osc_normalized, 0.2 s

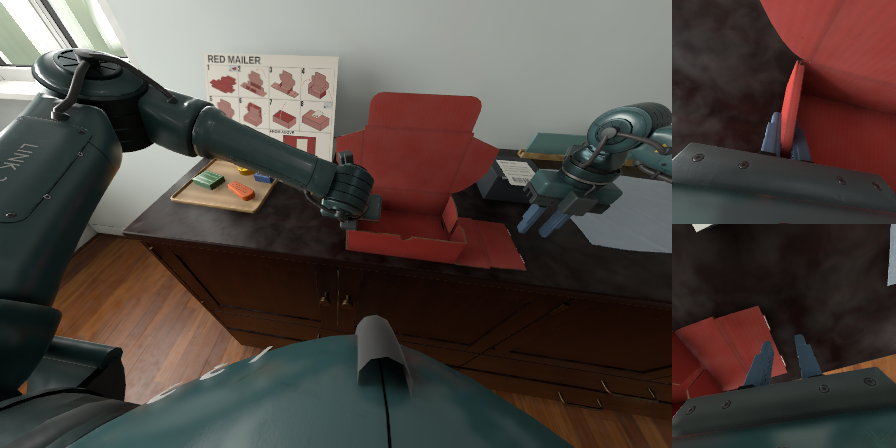R 488 -352 49, -1 0 -100, -12 -99 0, 30. L 496 30 24, 60 -1 -80, -1 -100 0, 9. Base. Head 9 46. Camera 108 12 392, 69 10 -72, 15 -99 0

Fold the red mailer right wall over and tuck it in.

[0.015, -0.050, -0.154, -0.046, -0.004, 0.125, 0.45, 0.000, 0.000, 0.000, 0.000, 0.000, 0.000, 1.00, 0.000, 0.000, 0.000, 0.000, 0.000]
